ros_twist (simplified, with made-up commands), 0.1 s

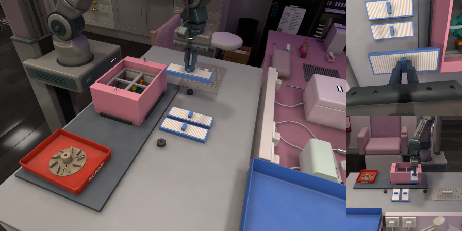R 633 -93 1027, 0 0 -100, -100 0 0, 11. Base. Camera 803 -760 1399, -24 72 -65, 94 35 5

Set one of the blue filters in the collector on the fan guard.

twist: {linear: {x: -0.144, y: -0.013, z: 0.049}, angular: {x: 0.00, y: 0.00, z: 0.00}}
gripper: {position: 0.000}
cmd_vel: {linear: {x: 0.000, y: 0.000}, angular: {z: 0.00}}
